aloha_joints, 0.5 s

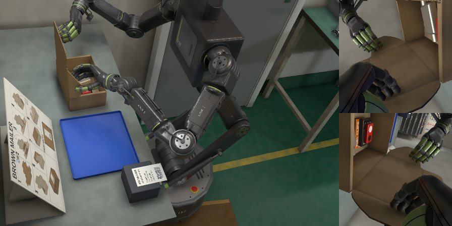R joints 24 31 10 100 83 -79 -119, 551 -295 985, 88 23 -42, -25 97 0, 27, tips 16 29 122, 20 70 124, 4 72 124, -13 74 122, -28 75 109. L joints 53 39 -63 116 36 -36 -43, 532 -7 985, 89 -15 -42, 16 99 -1, 34, tips 17 -25 123, 21 -72 124, 4 -75 124, -12 -75 122, -28 -77 110. Torso joints 409. Base. Camera 776 1087 2112, -36 -58 -73, -92 34 19
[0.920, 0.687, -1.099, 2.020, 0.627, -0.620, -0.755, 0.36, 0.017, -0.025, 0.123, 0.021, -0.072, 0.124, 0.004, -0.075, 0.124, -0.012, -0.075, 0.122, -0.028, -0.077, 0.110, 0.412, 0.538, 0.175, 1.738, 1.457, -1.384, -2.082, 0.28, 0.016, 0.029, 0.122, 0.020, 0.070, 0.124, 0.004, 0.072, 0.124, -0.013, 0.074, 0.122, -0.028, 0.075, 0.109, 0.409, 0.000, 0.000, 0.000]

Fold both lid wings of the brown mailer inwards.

[0.861, 0.649, -1.068, 2.090, 0.468, -0.734, -0.631, 0.12, 0.017, -0.038, 0.121, 0.021, -0.065, 0.123, 0.004, -0.066, 0.124, -0.012, -0.066, 0.122, -0.027, -0.068, 0.110, 0.339, 0.531, 0.198, 1.850, 1.409, -1.346, -2.000, 0.08, 0.016, 0.042, 0.120, 0.020, 0.063, 0.124, 0.004, 0.065, 0.124, -0.013, 0.070, 0.121, -0.028, 0.067, 0.109, 0.409, 0.000, 0.000, 0.000]
